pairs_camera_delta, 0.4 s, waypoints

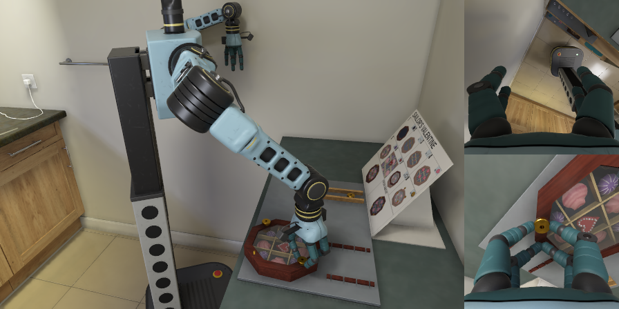R 191 254 820, 11 87 48, -53 -36 77, 18, tips 18 -16 131, 19 18 131, -19 6 127, -19 -5 127. L 8 -397 1447, 4 89 45, 25 42 -87, 106, tips 19 61 131, 19 -61 131, -19 -61 131, -19 61 131. Base. Camera 662, -4 -90 -44

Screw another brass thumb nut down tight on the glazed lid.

R: position x=+0 y=+5 z=-15 rotation rx=+2.1 ry=+50.0 rz=+25.0 grip=-15 thumb thumb_x=+0 thumb_y=+15 thumb_z=-6 index index_x=+0 index_y=-23 index_z=-10 middle middle_x=+0 middle_y=-10 middle_z=-5 ring ring_x=+0 ring_y=+10 ring_z=-5 | L: position x=+0 y=+0 z=+1 rotation rx=-0.1 ry=-0.2 rz=-0.1 grip=+1 thumb thumb_x=+0 thumb_y=+0 thumb_z=+0 index index_x=+0 index_y=+0 index_z=+0 middle middle_x=+0 middle_y=+0 middle_z=+0 ring ring_x=+0 ring_y=+0 ring_z=+0 | base forward=+0 left=+0 turn_left=+0.1
